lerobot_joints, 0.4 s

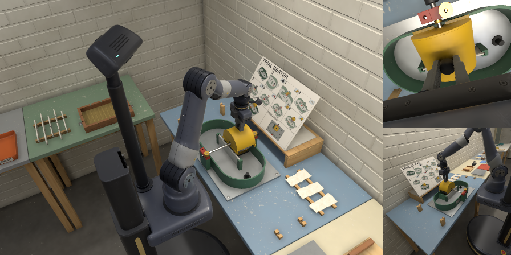R joints -24 32 86 1 64 24, 459 185 183, -5 -1 -100, 1 -100 1, 25. Torso joints 533. Base. Camera -169 -756 1212, 28 69 -67, 90 -44 -7
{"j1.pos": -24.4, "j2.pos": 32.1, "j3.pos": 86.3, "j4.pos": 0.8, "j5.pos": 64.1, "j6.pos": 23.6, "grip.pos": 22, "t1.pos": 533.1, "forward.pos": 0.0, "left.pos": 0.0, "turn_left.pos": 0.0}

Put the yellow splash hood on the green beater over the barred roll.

{"j1.pos": -24.5, "j2.pos": 32.9, "j3.pos": 86.9, "j4.pos": 0.8, "j5.pos": 62.7, "j6.pos": 23.6, "grip.pos": 0, "t1.pos": 533.2, "forward.pos": 0.0, "left.pos": 0.2, "turn_left.pos": 0.0}
